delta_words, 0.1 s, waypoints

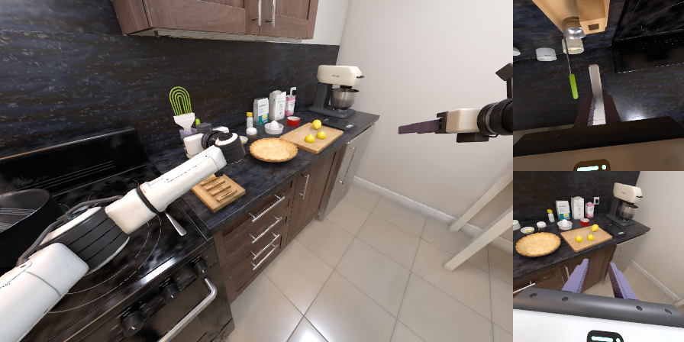R 472 193 494, -5 47 88, 100 0 6, 50. L -239 229 560, -68 14 72, -73 0 -68, 19. Base. Head -6 35. Camera 432, 0 57 82, 100 0 0

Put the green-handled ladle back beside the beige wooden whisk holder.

R right 0 tipaway 0 L left 12 down 49 away 1 tipleft 1 close 19 B500500500 E498499
